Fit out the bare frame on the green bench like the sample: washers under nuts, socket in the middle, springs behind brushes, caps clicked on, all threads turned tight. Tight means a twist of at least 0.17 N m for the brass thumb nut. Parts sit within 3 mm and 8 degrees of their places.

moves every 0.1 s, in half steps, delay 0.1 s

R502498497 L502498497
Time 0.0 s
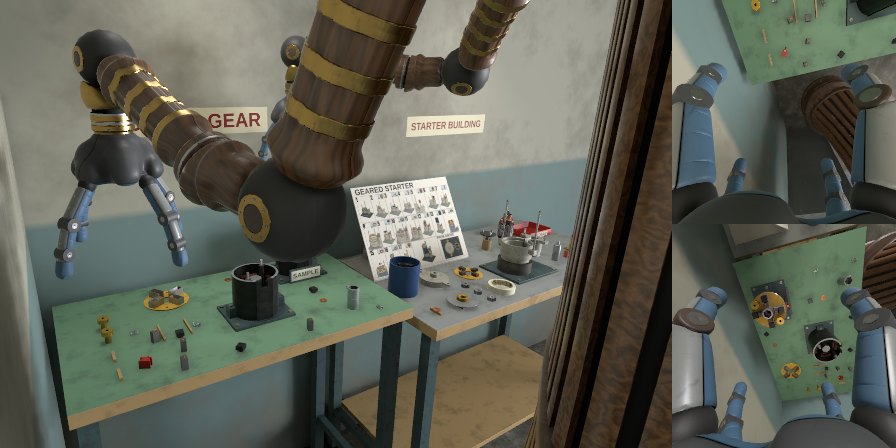C518 R478560560500600500459500409195t500390679i609500679m500609679r391500679e578497531 L421569426500600500541500591196t500610679i610500679m500390679r390500679e496533361

R511488495
R522470493500502500500
R541446489500506500500
R561424486500508500500e552474516
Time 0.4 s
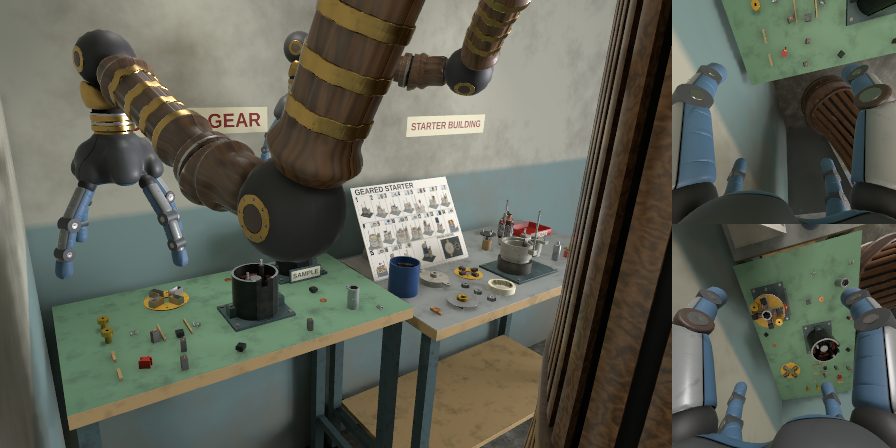C518 R481556560500600500458500409195t500390679i609500679m500609679r391500679e580497531 L421569426500600500541500591196t500610679i610500679m500390679r390500679e496533361

R575406486500510500500e575432539
R585396485500512500500e578424539
R589394486498512499500e571446520
R588396488497512498500 L499500497
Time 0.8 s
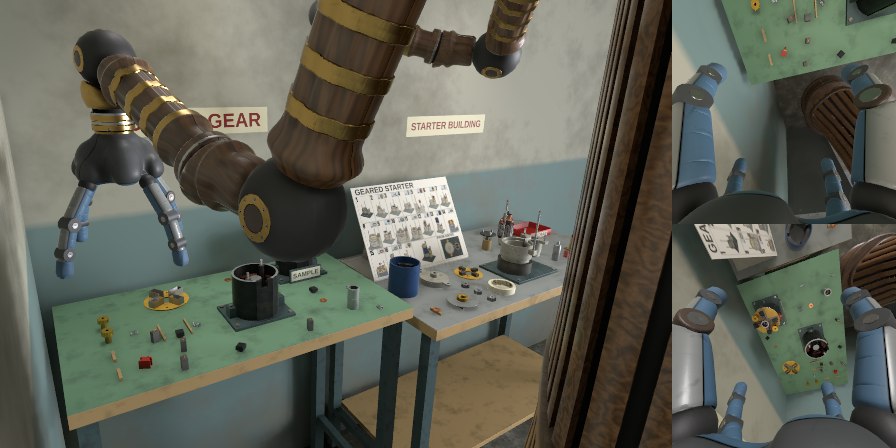C518 R497536557499600501451501413195t500390679i609500679m500609679r391500679e596487536 L421569426500600500541500591196t500610679i610500679m500390679r390500679e496533361

R589398493497516498500
R593402498498518499500
R601412504498520499500e579442501
R610424512497522498500e603400505
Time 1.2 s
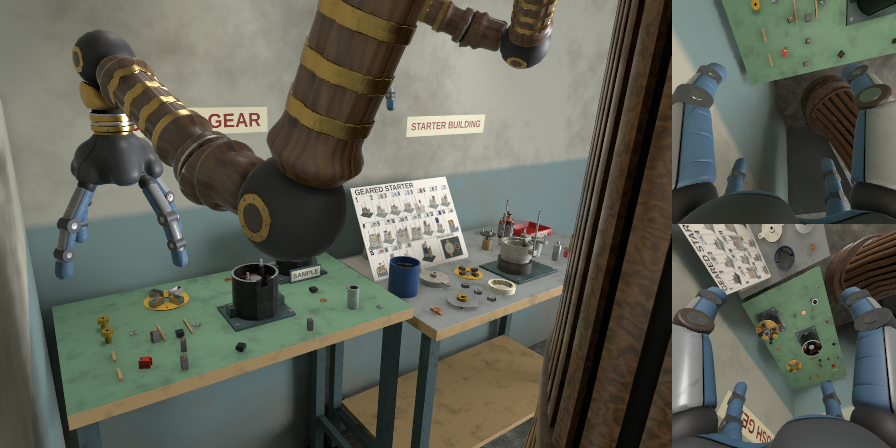C518 R517515556499600501441500420195t500390679i609500679m500609679r391500679e612481536 L421569426500600500541500591196t500610679i610500679m500390679r390500679e496533361

R613446519497524498500e610392495
R611470522498524499500e604404479
R592488522498522499500e580440472
R562494516498516499500e537504474
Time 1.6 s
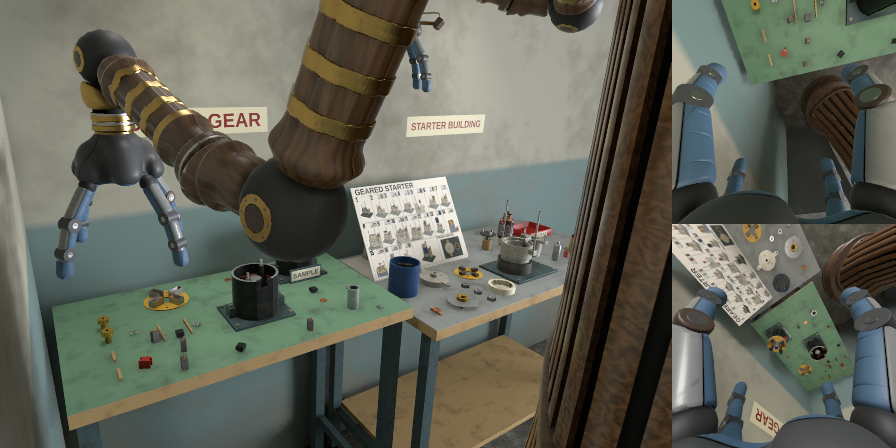C518 R540505561500600501427500431195t500390679i609500679m500609679r391500679e635461533 L421569426500600500541500591196t500610679i610500679m500390679r390500679e496533361

R536498508500510500500e501562477
R521500502e488566482
R512500501499502497500e487544491
R508498498e489520498
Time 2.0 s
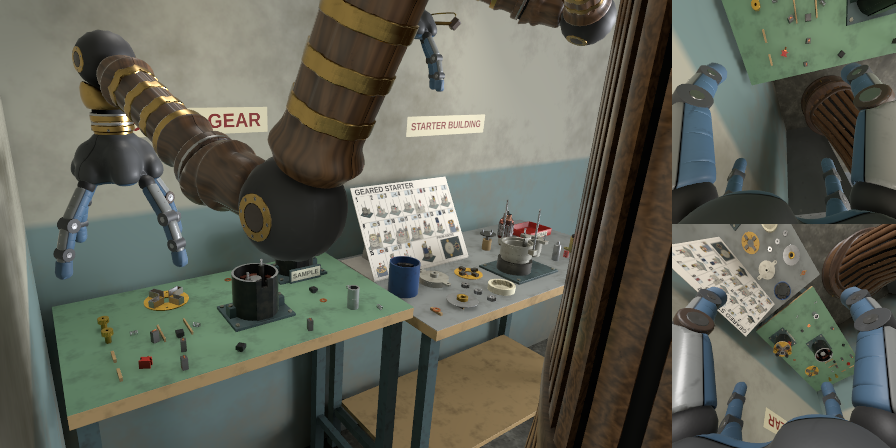C518 R548505563499600500423500436195t500390679i609500679m500609679r391500679e640468527 L421569426500600500541500591196t500610679i610500679m500390679r390500679e495533361

Re494506501
hold
hold
hold
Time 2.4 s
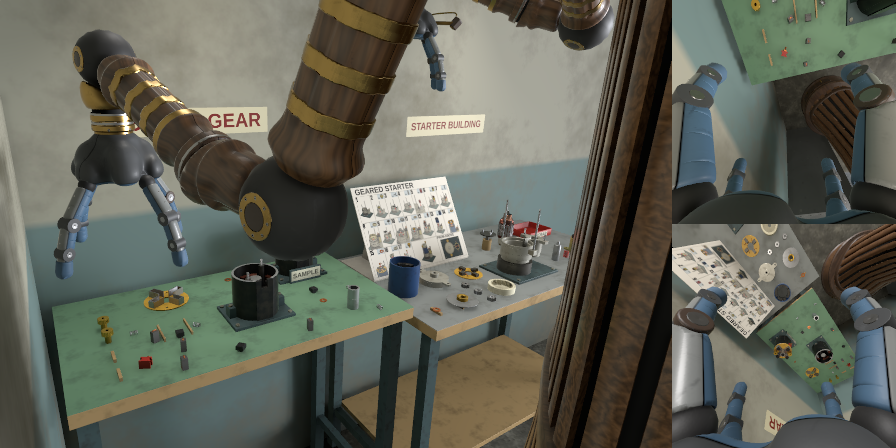C518 R549505563500600500423500436195t500390679i609500679m500609679r391500679e639470526 L421569426500600500541500591196t500610679i610500679m500390679r390500679e496533361

hold
R499496494 L501498496
hold
hold
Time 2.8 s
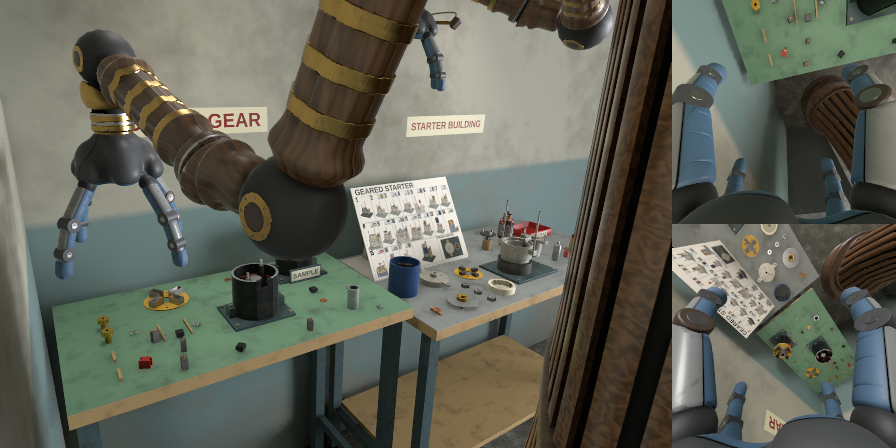C518 R548505563501600500423500436195t500390679i609500679m500609679r391500679e639470527 L421569426500600500541500591196t500610679i610500679m500390679r390500679e496533361

hold
B500499499
B501495495
B503487488
B504479480
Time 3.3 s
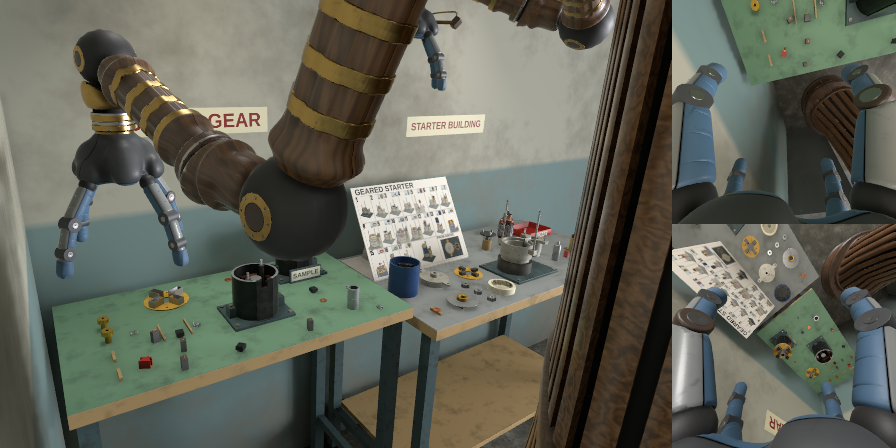C518 R549505563501600500422500437195t500390679i609500679m500609679r391500679e640470527 L422569427500600500541500591196t500610679i610500679m500390679r390500679e496533362

B505472473
B506466467
B506461462
B507456458
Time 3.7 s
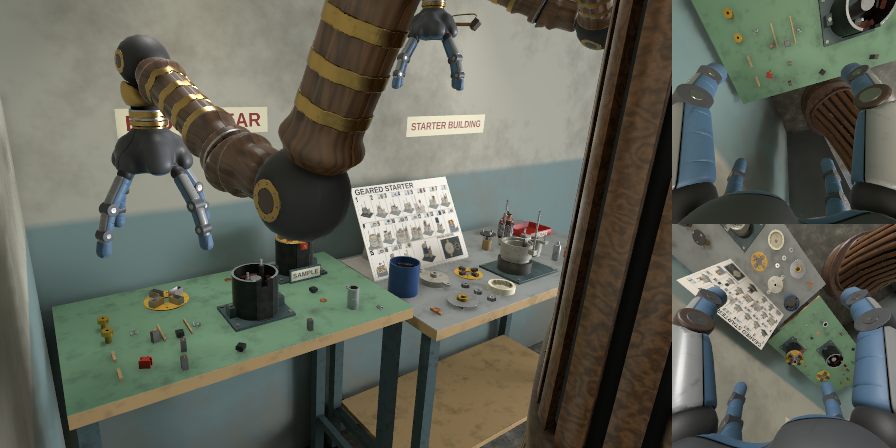C518 R567505576501600500418501443195t500390679i609500679m500609679r391500679e654470533 L429569450500600500548500588196t500610679i610500679m500390679r390500679e498533379

B507453454
B508451451
B508449450
B508448450
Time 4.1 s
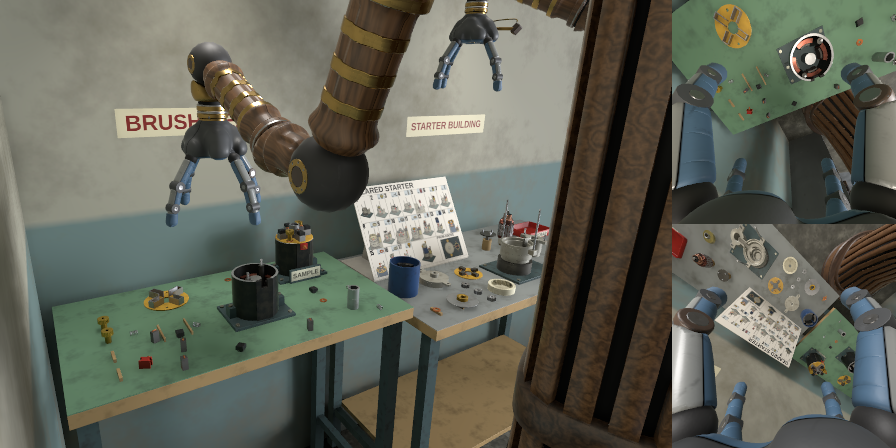C518 R600505595501600500411500455195t500390679i609500679m500609679r391500679e681470539 L446569489500600500560500580196t500610679i610500679m500390679r390500679e504533409

B507449450
B507452452
R500496493502500501500 B507455455
B507459460
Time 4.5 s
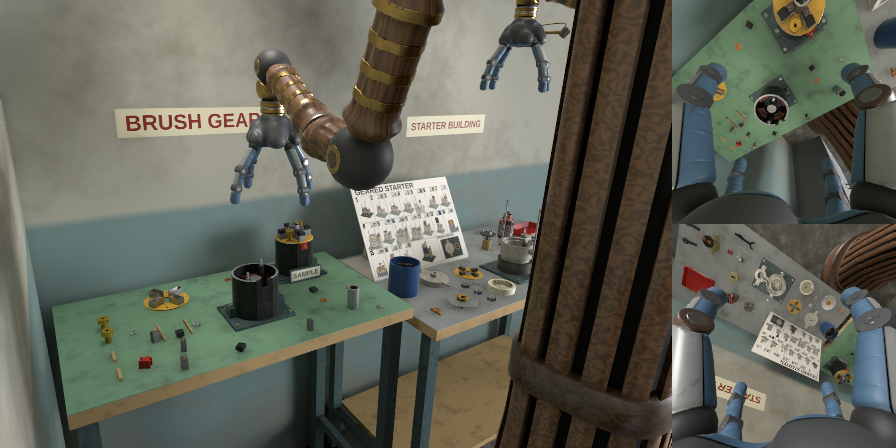C518 R639505610500600499405500469195t500390679i609500679m500609679r391500679e711470542 L471569528500600499571500570196t500610679i610500679m500390679r390500679e517533440

B506464465
B505470470
B504476476
B504483484
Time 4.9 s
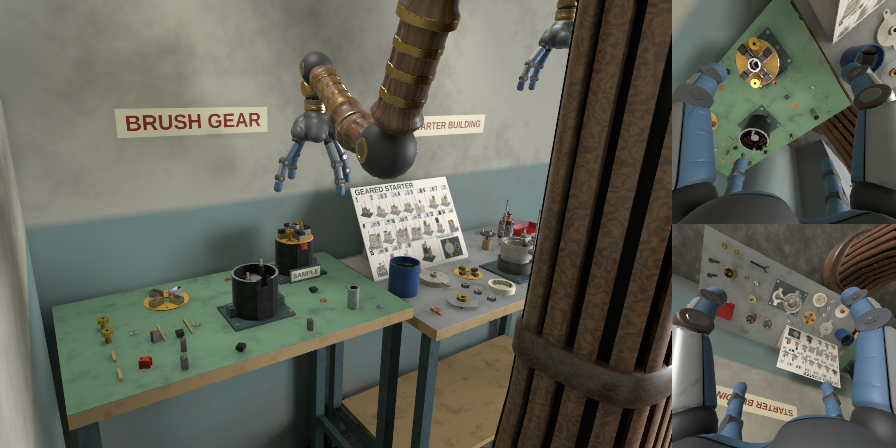C518 R669505617500600500402500479195t500390679i609500679m500609679r391500679e732471542 L492569554500600499579501562196t500610679i610500679m500390679r390500679e528533462

B502491491
hold
hold
L497498493
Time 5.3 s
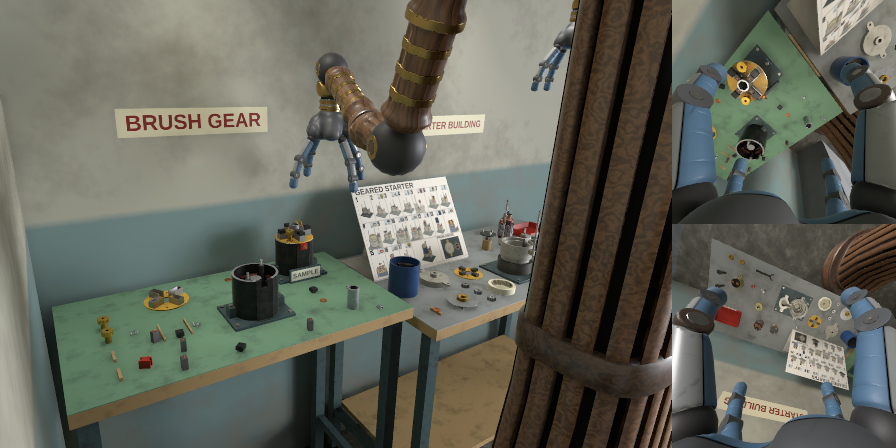C518 R678505618500600500401500483195t500390679i609500679m500609679r391500679e739471541 L499569561500600499581501559196t500610679i610500679m500390679r390500679e532533468

hold
hold
hold
hold
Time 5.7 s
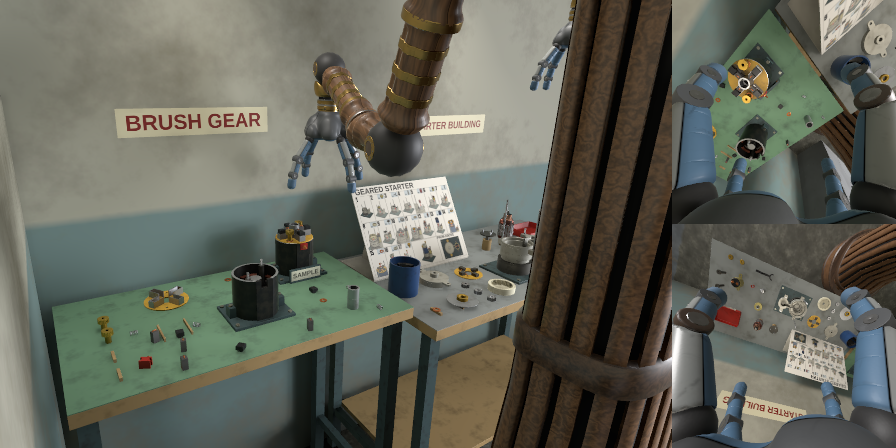C518 R677505618500600500402500483195t500390679i609500679m500609679r391500679e738470541 L499569560500600500580500559196t500610679i610500679m500390679r390500679e532533468

hold
hold
L494502484500508500500
L489506470500518500500
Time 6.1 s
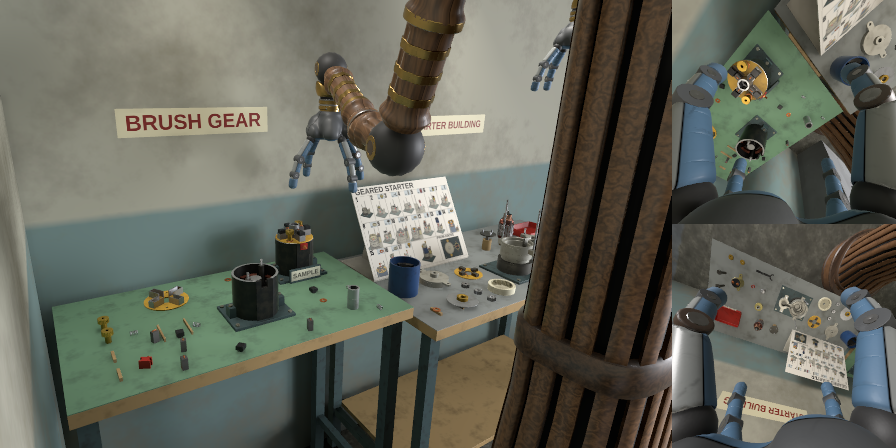C518 R677505618500600500402500483195t500390679i609500679m500609679r391500679e739470541 L499569561500600500580500559196t500610679i610500679m500390679r390500679e532533468

L482512452500530500500
L476518433500540500500
L471524415501550498500
L466526404501558498500
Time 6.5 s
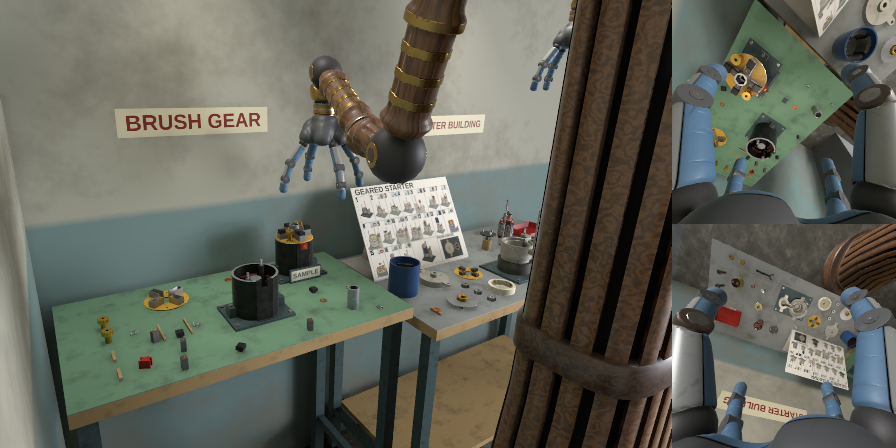C518 R677505618500600500402500483195t500390679i609500679m500609679r391500679e738470541 L495572551500600500591500541196t500610679i610500679m500390679r390500679e532536460

L464528400500562500500
R499498497 L463526405499560502500
L469522418499550502500
L476518435498540499500
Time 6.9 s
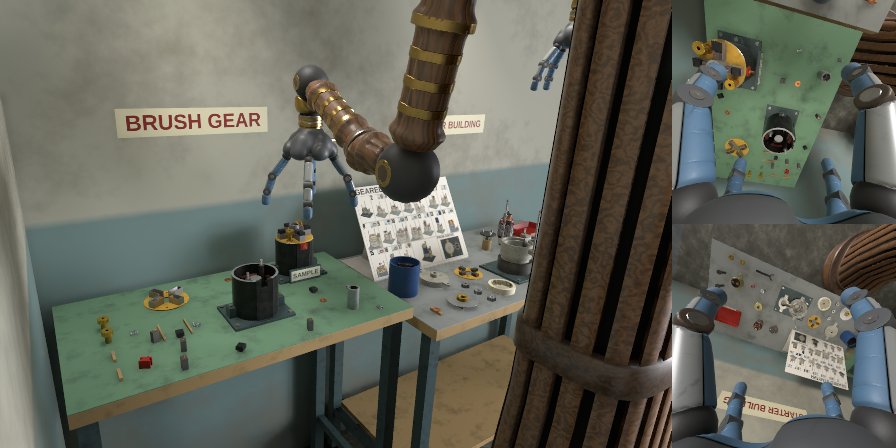C518 R677505618500600500402500483195t500390679i609500679m500609679r391500679e738470541 L488578531500600501600500496196t500610679i610500679m500390679r390500679e536540444

L484512455498528499500
L489508470499516502500
L492504483499508502500
L496502488500506500500
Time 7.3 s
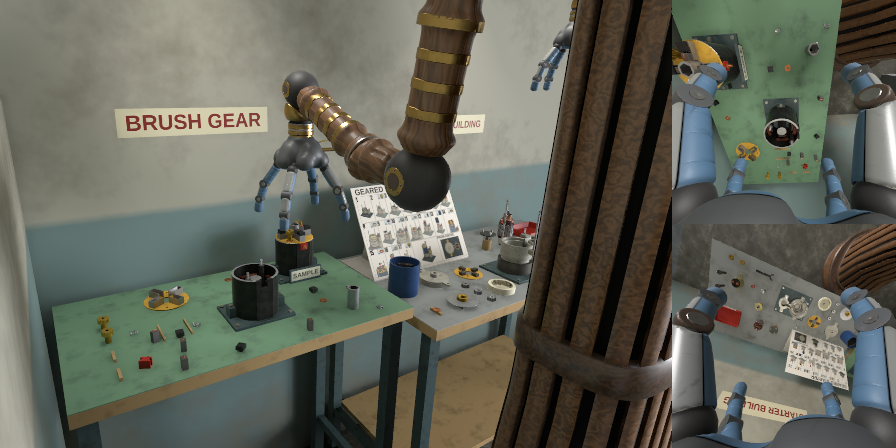C518 R677505618500600500402500483195t500390679i609500679m500609679r391500679e738470541 L484581521500600501596500474196t500610679i610500679m500390679r390500679e539541437

L498500492
L499500494
hold
L499500497
hold
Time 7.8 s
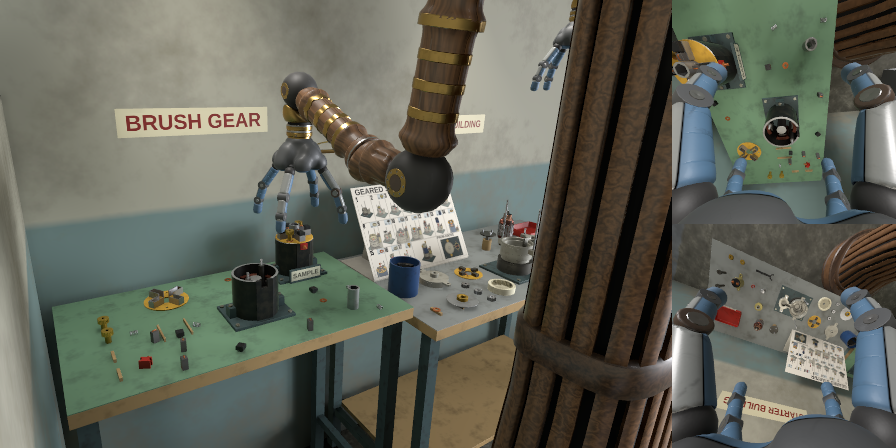C518 R677505618500600500402500483195t500390679i609500679m500609679r391500679e738470541 L483581519500600500596500471196t500610679i610500679m500390679r390500679e539541436

hold
L499498497500502500500
hold
L498498499500504500500
L498498499500506500500
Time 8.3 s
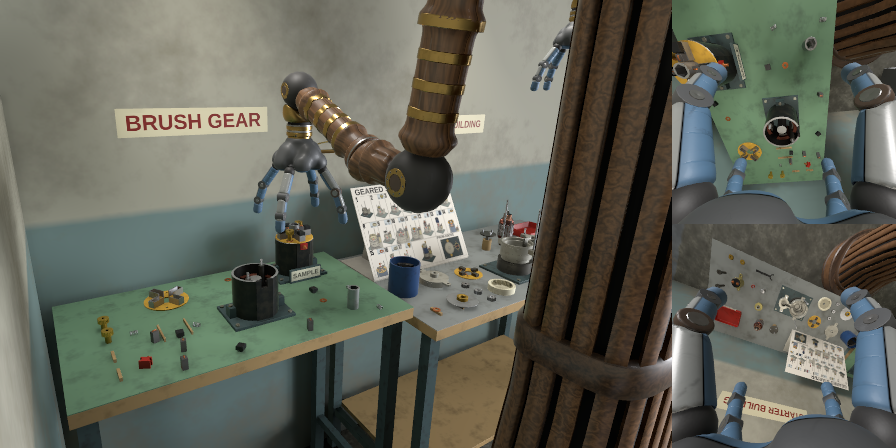C518 R677505618500600500402500483195t500390679i609500679m500609679r391500679e738470541 L483581519500600500595500470196t500610679i610500679m500390679r390500679e539541437

L498498499500508500500
L498498499503508499500
L498496499503510499500
L498496499500512500500
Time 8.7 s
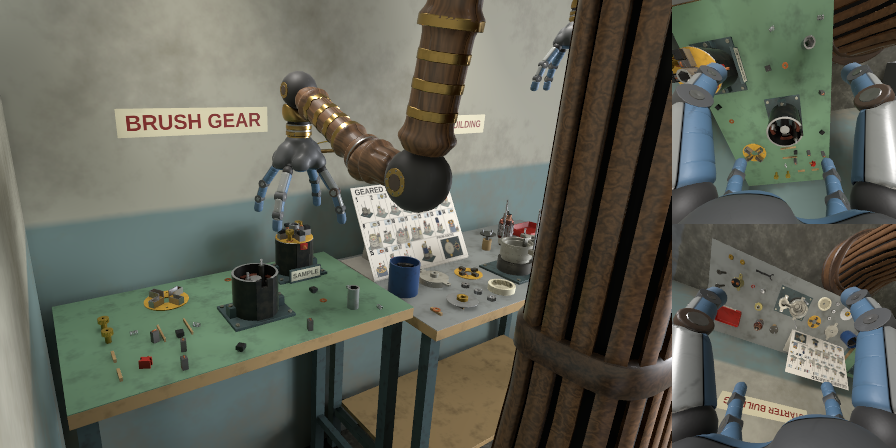C518 R677505618500600500402500483195t500390679i609500679m500609679r391500679e738470541 L483581520500600501593500464196t500610679i610500679m500390679r390500679e539541437

L497496501500512500500
L496496502502514501500
L496496499503516499500
L496496499503516499500e490500500
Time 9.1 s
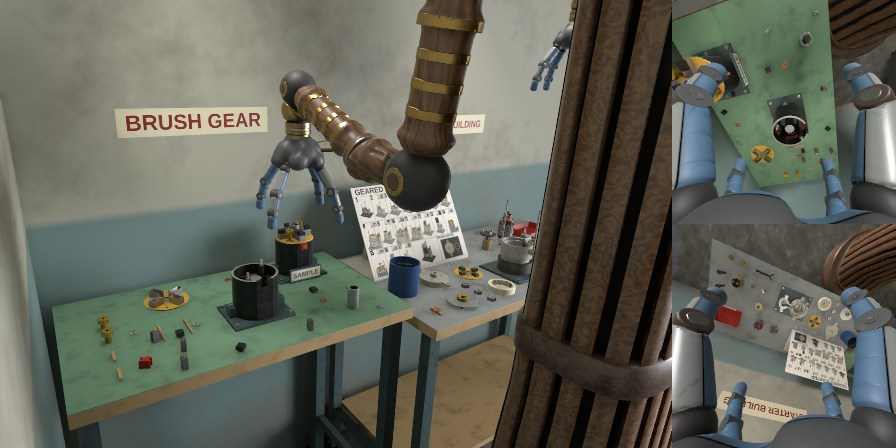C518 R677505618500600500402500483195t500390679i609500679m500609679r391500679e738470541 L482580521500600502589501454196t500610679i610500679m500390679r390500679e538541438

L496496499502516501500
L493496500502518501500
L494496498500520500500
L496496499500520500500e488498499
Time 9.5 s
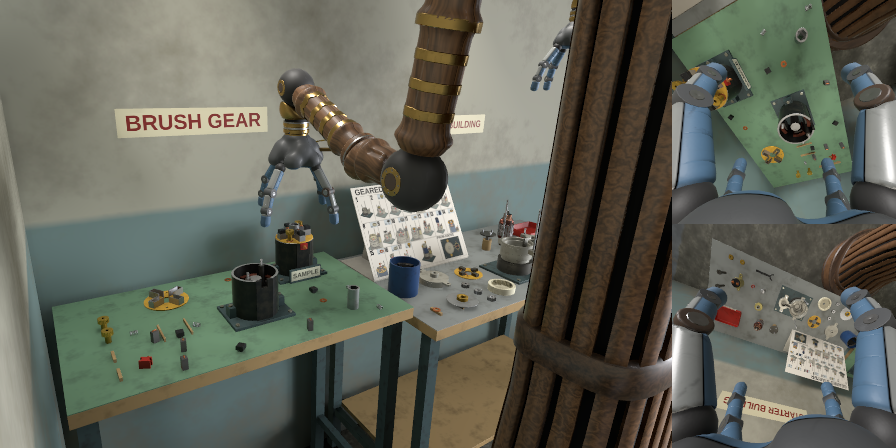C518 R677505618500600500402500483195t500390679i609500679m500609679r391500679e738471541 L481579521500600502583501444196t500610679i610500679m500390679r390500679e537541437

L494496498502520501500
L492496497502522501500
L495496497503522499500
L495496497503520499500e488500497
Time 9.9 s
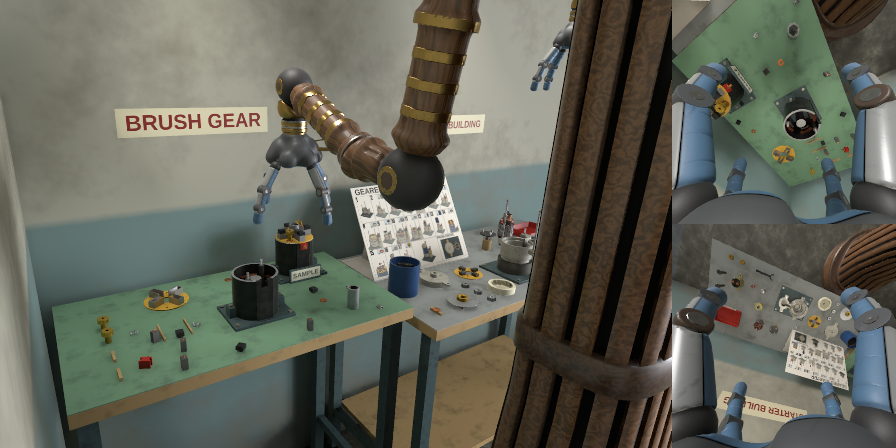C518 R677505618500600500402500483195t500390679i609500679m500609679r391500679e738470541 L480579521500600503573502431196t500610679i610500679m500390679r390500679e536541437

L493498495500520500500
L490498493499524502500
L493500493502522501500
L496500495502520501500e490498493
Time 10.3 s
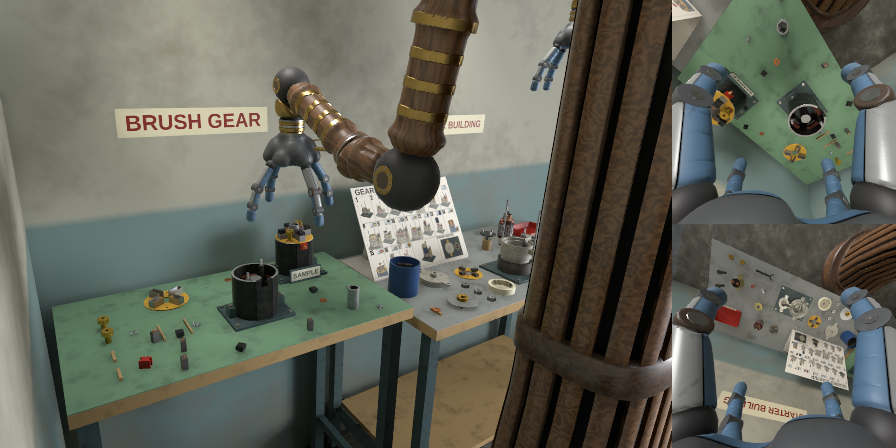C518 R677505618500600500402500483195t500390679i609500679m500609679r391500679e738471541 L479578521500600503560502420196t500610679i610500679m500390679r390500679e534541437

L496500492500520500500
L494500491500522500500
L496500492500520500500e487500494
L496500492500518500500e487500494
